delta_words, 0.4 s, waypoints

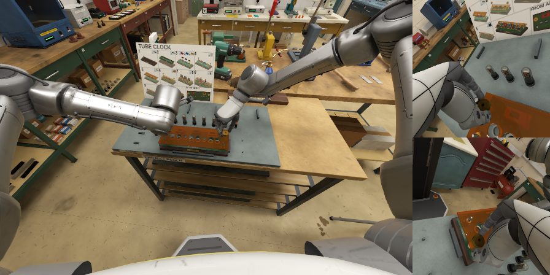R 85 470 423, 0 100 0, -84 0 -55, 15, tips 15 28 134, 16 73 136, 6 47 80, -10 44 71. L -178 467 455, 1 100 1, 69 0 -72, 14, tips 15 -29 134, 16 -72 135, 7 -47 76, -11 -44 69. Base. Head -4 50. Camera 554, 0 77 64, 100 0 0

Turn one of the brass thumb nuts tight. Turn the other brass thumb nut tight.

R left 2 up 1 near 1 tipaway 0 close 1t500500500i500499500m500500500r500500499 L left 1 near 3 tipleft 1 open 1t500500500i500500500m500500503r500500502 B500500500
